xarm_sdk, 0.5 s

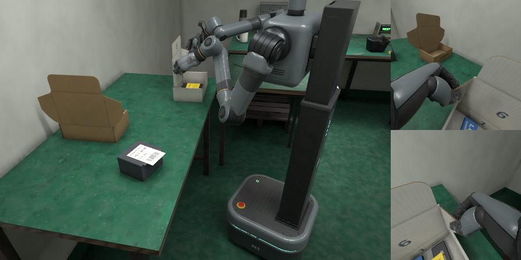R 655 -130 186, 17 57 -80, 89 -43 -12, 0, tips 17 38 123, 24 55 125, 6 53 124, -13 51 121. L 550 109 186, 66 -30 -69, -33 -94 9, 0, tips 17 -39 123, 24 -54 125, 6 -53 123, -14 -42 56. Base. Camera -258 1156 662, 48 -70 -54, -83 -55 -2
right.set_servo_cartesian([655.3, -130.0, 186.2, -171.4, -35.7, 59.3])
right.set_gripper_position(0)
right.move_thumb(17.4, 38.2, 122.9)
right.move_index(24.2, 55.0, 124.6)
right.move_middle(5.6, 53.0, 123.8)
right.move_ring(-12.9, 50.7, 120.5)
left.set_servo_cartesian([550.1, 109.2, 185.5, 172.2, -45.9, -14.0])
left.set_gripper_position(0)
left.move_thumb(17.1, -38.5, 123.1)
left.move_index(24.1, -54.3, 124.8)
left.move_middle(5.6, -53.1, 123.3)
left.move_ring(-13.5, -42.4, 56.4)
base.move(0.0, 0.0, 0.0)

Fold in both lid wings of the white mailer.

right.set_servo_cartesian([632.0, -113.3, 176.2, -170.2, -42.8, 43.0])
right.move_thumb(18.4, 48.7, 119.2)
right.move_index(23.3, 47.6, 121.7)
right.move_middle(5.6, 50.9, 122.9)
right.move_ring(-13.1, 50.1, 120.2)
left.set_servo_cartesian([547.6, 79.2, 176.3, 172.2, -53.0, 0.7])
left.move_thumb(17.9, -49.7, 119.4)
left.move_index(23.1, -46.3, 121.5)
left.move_middle(5.6, -49.6, 122.4)
left.move_ring(-13.5, -42.8, 56.4)
base.move(0.1, 0.0, 0.0)
